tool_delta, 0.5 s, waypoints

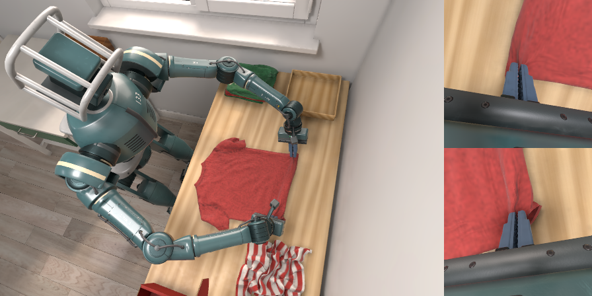R 54 1021 173, 29 90 33, 93 -17 -33, 3. L 157 1016 438, 5 89 -45, -95 19 26, 3. Base. Camera 1045, -13 89 43, 99 14 0

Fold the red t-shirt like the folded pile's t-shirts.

R509506473484502497499 L514497477515500503499 B500500500
